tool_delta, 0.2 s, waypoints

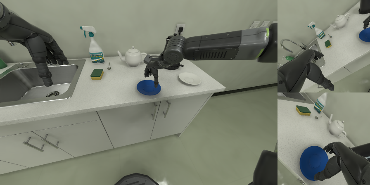R 77 316 441, 0 100 0, -42 0 91, 89, tips 15 -5 124, 21 99 125, 4 99 125, -12 99 122, -28 99 105. L -238 151 250, 0 100 0, 22 0 -98, 96, tips 15 12 123, 21 -106 124, 4 -106 125, -13 -107 122, -28 -104 102. Camera 1306, 2 69 73, 100 -3 0

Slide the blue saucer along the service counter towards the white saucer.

R577514500500500486499t500500501i500500500m500500500r500500500l500500500 L500500500500500500500
